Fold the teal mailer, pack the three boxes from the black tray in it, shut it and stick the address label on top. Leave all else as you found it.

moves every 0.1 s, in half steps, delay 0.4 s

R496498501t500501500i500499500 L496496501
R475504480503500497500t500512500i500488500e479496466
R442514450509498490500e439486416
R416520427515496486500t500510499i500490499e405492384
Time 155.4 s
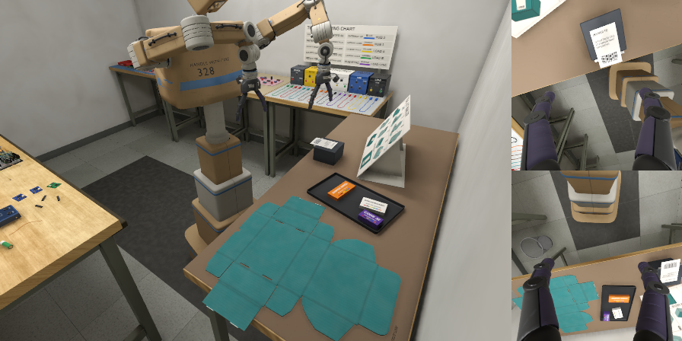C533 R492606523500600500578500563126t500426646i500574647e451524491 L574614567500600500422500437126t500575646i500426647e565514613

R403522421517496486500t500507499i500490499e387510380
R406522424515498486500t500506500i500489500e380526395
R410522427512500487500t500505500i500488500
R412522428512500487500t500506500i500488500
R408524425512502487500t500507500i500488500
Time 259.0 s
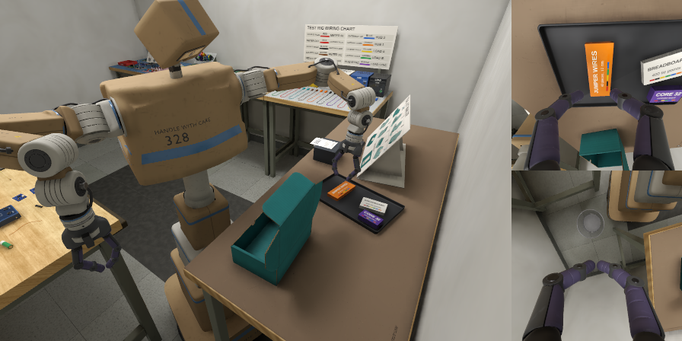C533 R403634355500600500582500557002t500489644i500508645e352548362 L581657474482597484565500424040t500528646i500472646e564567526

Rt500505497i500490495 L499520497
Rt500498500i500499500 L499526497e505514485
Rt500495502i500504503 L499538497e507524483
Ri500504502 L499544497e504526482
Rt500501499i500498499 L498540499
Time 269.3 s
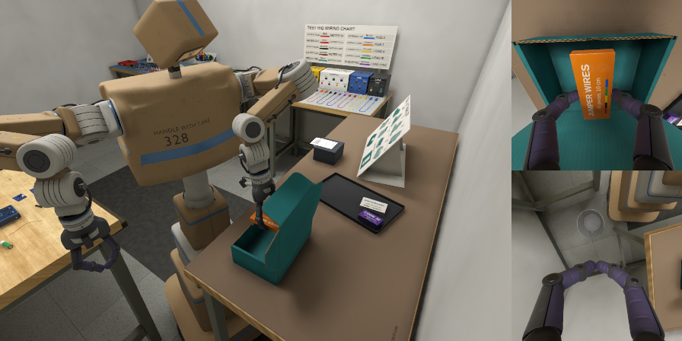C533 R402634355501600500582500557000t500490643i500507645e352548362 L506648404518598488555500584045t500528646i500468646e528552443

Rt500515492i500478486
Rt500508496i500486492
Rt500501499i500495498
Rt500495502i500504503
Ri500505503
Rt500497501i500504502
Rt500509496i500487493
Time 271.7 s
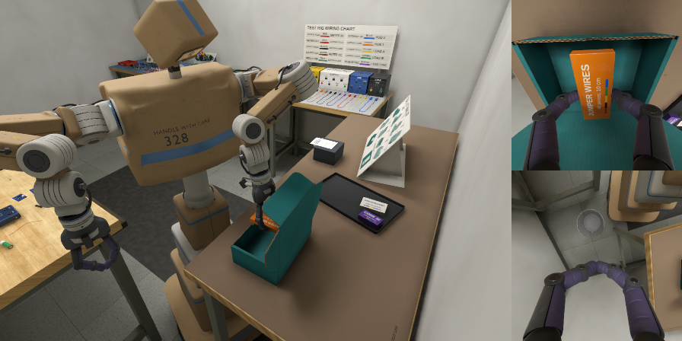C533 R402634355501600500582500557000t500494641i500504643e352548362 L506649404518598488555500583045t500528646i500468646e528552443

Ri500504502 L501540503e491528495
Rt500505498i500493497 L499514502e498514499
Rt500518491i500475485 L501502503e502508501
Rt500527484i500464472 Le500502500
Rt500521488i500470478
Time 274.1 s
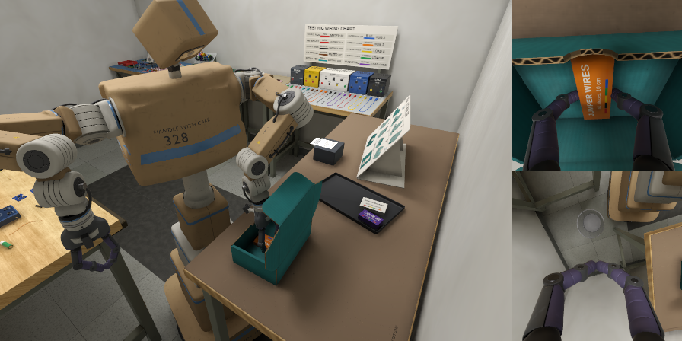C533 R402634355501600500582500557000t500491642i500506644e352548362 L507673403520597487556500583045t500528646i500468646e525570438

Rt500515491i500477485 Lt500497499i500505499
Rt500508495i500486492 L501494503t500501500i500499500
Rt500502499i500495498 Lt500503500i500497500
Rt500495502i500504503 L499488502t500504500i500495500
Ri500505503 L496452505t500518500i500485500
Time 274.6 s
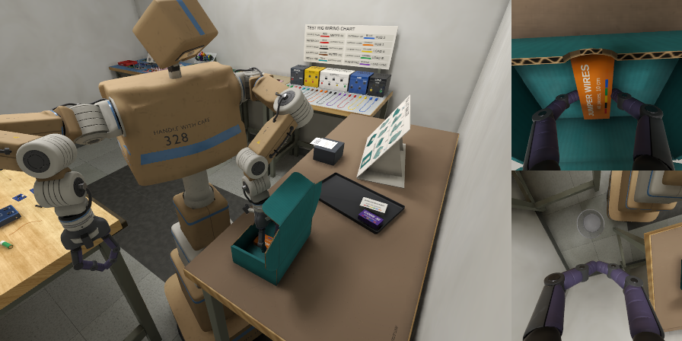C533 R402634355501600500582500557000t500494641i500504643e352548362 L507673403520597487556500583045t500528646i500467646e525570438

L496410507501500503500t500527500i500475500
Rt500509496i500487493 L498388514503500505500t500525500i500474500
Rt500521489i500471480 L505392525505500506500t500517500i500484500e524420529
Rt500525485i500465473 L521422553506500508500t500510500
Rt500518489i500473481 L541456582508500509500
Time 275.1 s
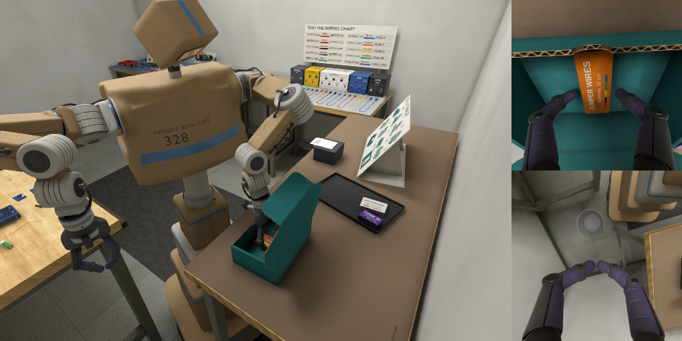C533 R402634355501600500582500557002t500489643i500508646e352548362 L507664403519597487556500583079t500547647i500452647e526563439

Rt500511493i500481488 L554480603507500511500t500501500
Rt500505497i500490495 L557492606509498511500
Rt500498501i500499500 L555498603509494511500
Rt500495502i500505502 L556504602509490511500e568502589
Ri500504502 L557510600507478511500
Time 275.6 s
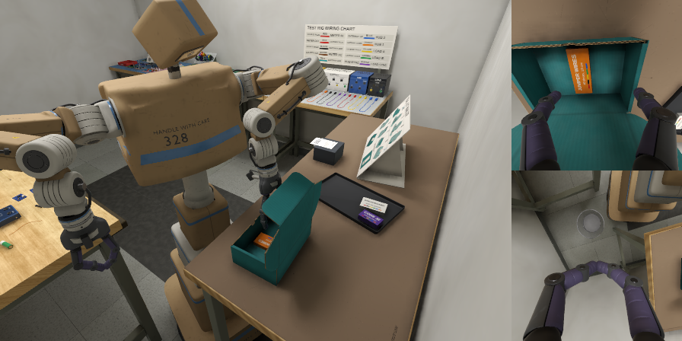C533 R402634355501600500582499557000t500494641i500504643e352548362 L512648415513599490556500583114t500566646i500436647e536551448

Rt500501499i500498499 L560516601507466513500
Rt500515493i500479488 L567520594507456513500
Rt500525486i500466475 L573522582507450513500
Rt500522487 L581520561506444508500
Rt500514491i500477485 L592518540505442504500e516518576
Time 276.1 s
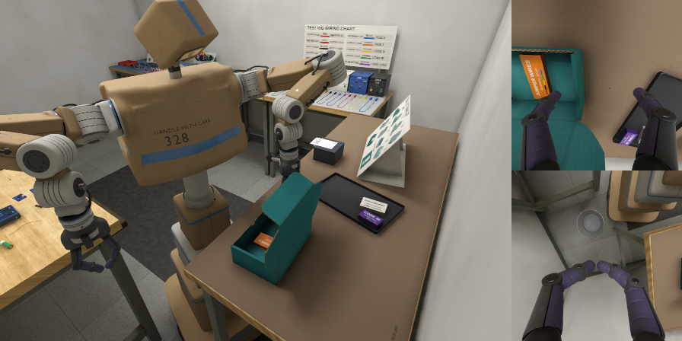C533 R402634355501600500582499557002t500489643i500508645e352548362 L526649441504600497546501589113t500565646i500436647e556551471

Rt500507496i500485492 L602512515505442497500e507506544
Rt500501499i500494498 L609506499504442493500
Rt500495502i500504503 L613502487502442492500
Ri500505502 L610502484502444492500
Rt500497501 L612502483503444490500
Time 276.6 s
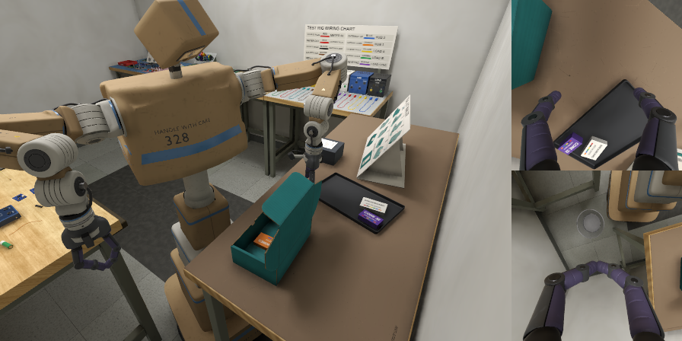C533 R402634355501600500582500557000t500494641i500504643e352548362 L547654457496600501502499600113t500565646i500436647e566558498

Rt500509496i500487493 L610502482503444490500
Rt500521489i500471481 L611500481503444490500
Rt500525484i500465473 L609502480503446490500
Rt500518489i500473481 L598502483503452490500
Rt500511494i500481489 L585502485502458492500
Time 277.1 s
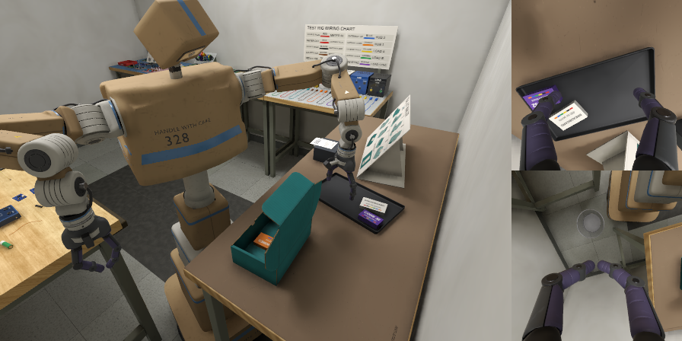C533 R402634355500600500582500557002t500489643i500508645e352548362 L576656453500600503452497588113t500565646i500436647e567560499

Rt500504498i500490495 L571500487502464492500
Rt500498501i500499500 L541498490502478494500
Rt500495502i500505503 L513496492499492496500
Ri500504502 L499496497
Rt500502499i500496498
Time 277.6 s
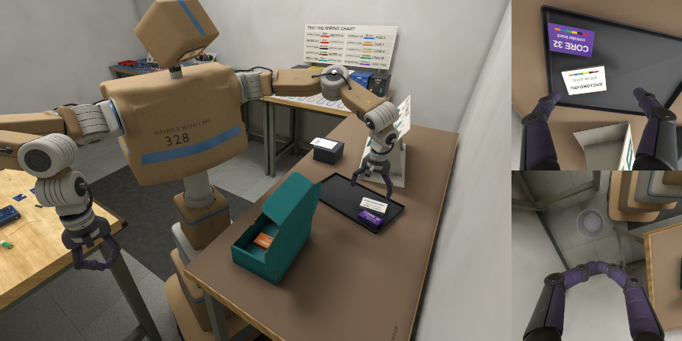C533 R402634355500600500582500557000t500494642i500504643e352548362 L604657449503600508417498556113t500565646i500436647e562568477

Rt500516492i500478486
Rt500526485i500465474
Rt500521487i500470478
Rt500514492i500478486 L493498502
Rt500507496i500487493 L491498501
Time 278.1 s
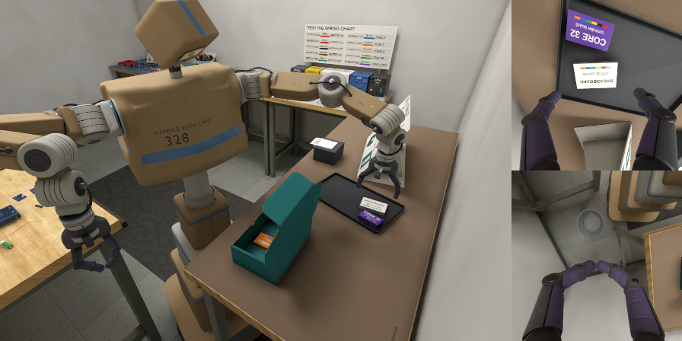C533 R402634355500600500582500557000t500491642i500505644e352548362 L606657448504600507415500553113t500565646i500436647e561570474

Rt500501499i500496498
Rt500495502i500505503
hold
Ri500503502
Rt500510495i500485492
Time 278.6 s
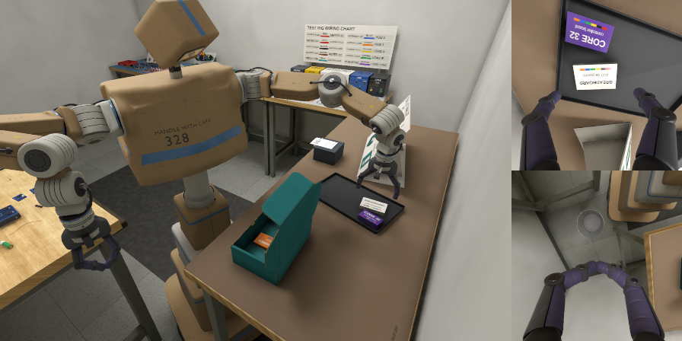C533 R402634355500600500582500557000t500493642i500505643e352548362 L606657448504600507415500553113t500565646i500436647e561569475

Rt500522488i500469479
Rt500524485i500467474
Rt500516490i500475483
Rt500509495i500484491
Rt500503498i500493496
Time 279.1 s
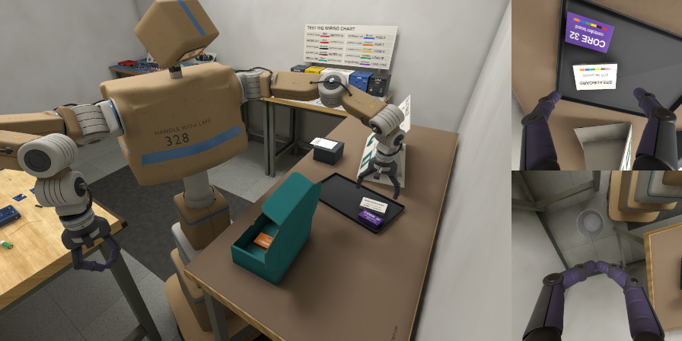C533 R402634355500600500582500557000t500493642i500504644e352548362 L606657448504600507415500553113t500565646i500436647e561569475

Rt500496501i500502501
Rt500495502i500504502
Ri500504502
Rt500507497i500490495
Rt500520490i500473483
Rt500526484i500465473
Rt500519489i500473481
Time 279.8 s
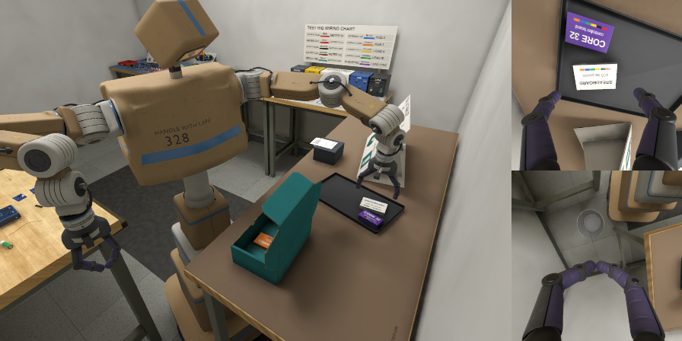C533 R402634355500600500582500557001t500489643i500507645e352548362 L606657448504600507415500553113t500565646i500436647e561569475

Rt500512493i500480488
Rt500505497i500489494
Rt500499500i500498500
Rt500495502i500505503
hold
Rt500499500i500500499
Rt500513493i500481488
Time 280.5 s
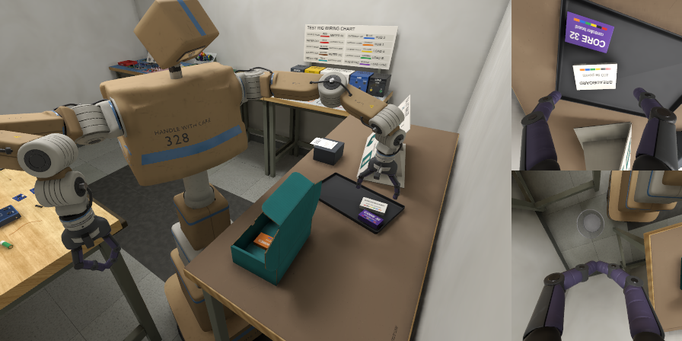C533 R402634355500600500582500557000t500493642i500505643e352548362 L606657448504600507415500553113t500565646i500436647e561569475

Rt500524486i500466476
Rt500523486i500469477
Rt500516491i500477485
Rt500509495i500485492
Rt500502499i500494498
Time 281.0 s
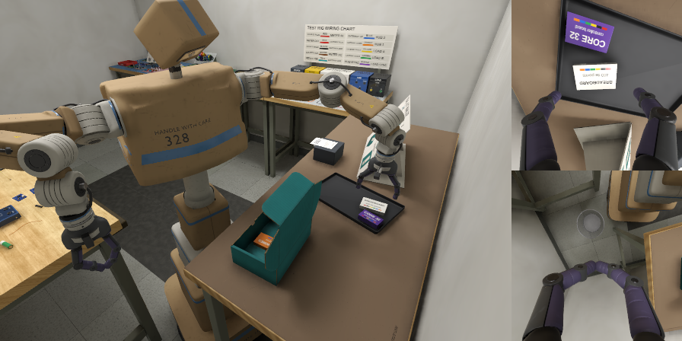C533 R402634355500600500582500557000t500493641i500504643e352548362 L606657448504600507415500553113t500565646i500436647e561569475

Rt500496502i500504503
Rt500495502i500505503
Ri500504502
Rt500508497i500489494
Rt500520490i500472482
Rt500522487i500466474 L494498505
Rt500515490i500476483 L497524503
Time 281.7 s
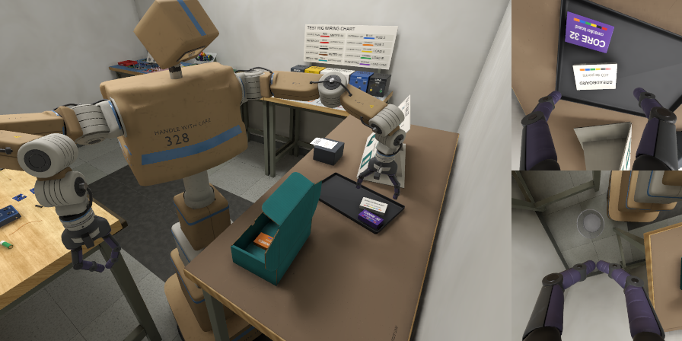C533 R402634355500600500582500557002t500489643i500508646e352548362 L606657448504600507415500553113t500565646i500436647e561569475

Rt500497499i500498497 L499556504
Rt500481503i500519504 L499564502500502500500
Rt500479503i500524505 L499550502
Rt500485503i500520505 L499536502
Rt500496501i500508501 L497530503
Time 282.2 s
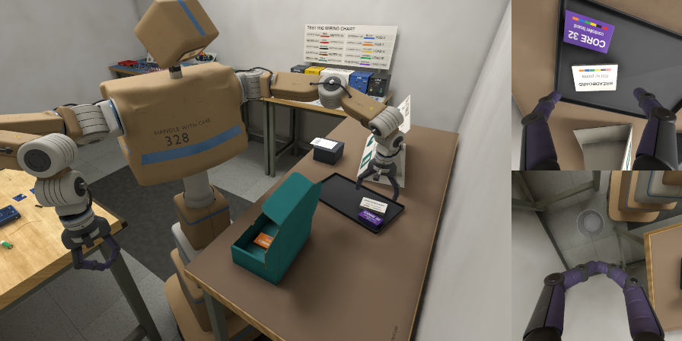C533 R402634355500600500582500557000t500493641i500504643e352548362 L606661448504600507415500553113t500565646i500436647e561571474

Rt500501501i500501500 L495518503
Rt500502501i500499500
Rt500502501i500498500
Rt500502500
Rt500502500
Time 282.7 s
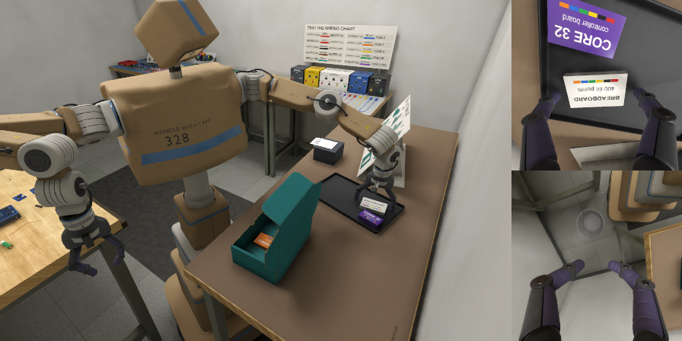C533 R402634355500600500582500557034t500474645i500525647e352548362 L606673448504600508416499554113t500565646i500436647e557583469

Ri500499499
Rt500501500i500499499
R499498504t500501500i500499500 L496496505
Ri500499500
Rt500501500 L496496505
Ri500499500
hold
Lt500490500i500508500
Lt500488500i500511500
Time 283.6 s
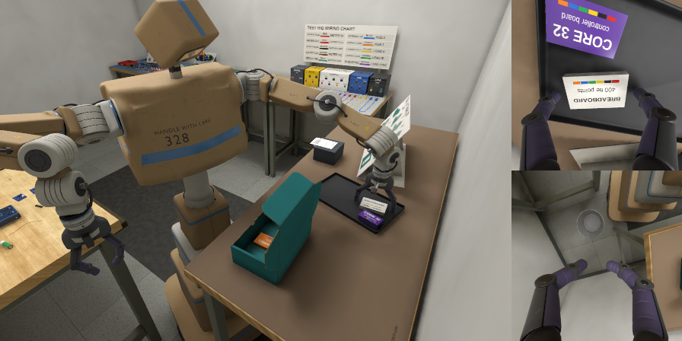C533 R402634355500600500582500557027t500478646i500522647e352548362 L606673448504600507416500554113t500565646i500436647e557583470

Lt500490499i500510499
Lt500494499i500510499
Lt500496500i500511500
Lt500502500i500501500
Lt500502501i500506501
Lt500497501i500511500
Lt500493501i500514500
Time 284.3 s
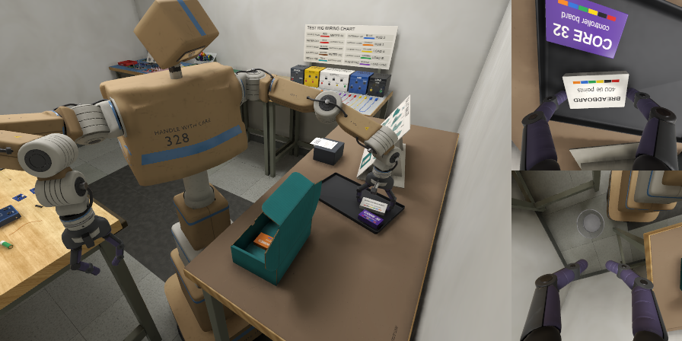C533 R402634355500600500582500557026t500478646i500521647e352548362 L606673448504600507416500554089t500553646i500448646e558583470

Lt500492501i500511500
Lt500486500i500516499
hold
L495480503
L494440505t500489500i500517499
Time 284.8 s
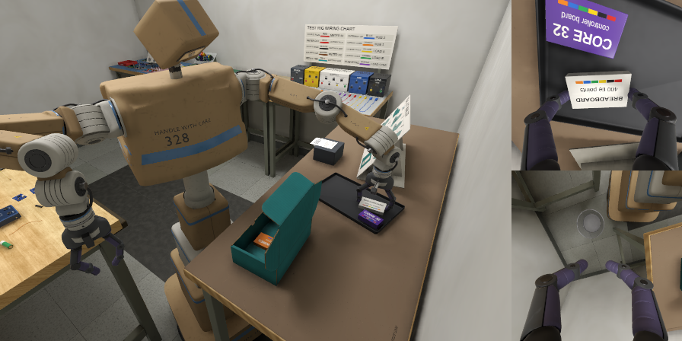C533 R402634355500600500582500557026t500478646i500521647e352548362 L606673448504600507416500554085t500554647i500453647e557583470

L481412507500506500500
L452414512499520504500
L424434516498534506500
L402460519498546506500
L393484521498552506500
L387494519498554508500
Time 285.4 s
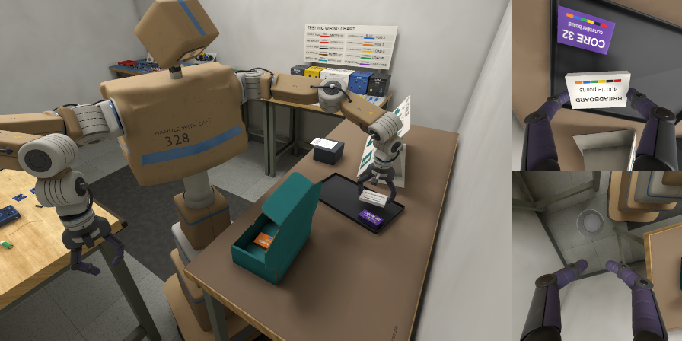C533 R402634355500600500582500557026t500478646i500521647e352548362 L604661448505600507417500556084t500553646i500453647e561574475

L387496519497554510500e505492545
L387496519499552510500e502494528
L388498521499552510500e500496519
L389498519499552510500
L388496517498554508500
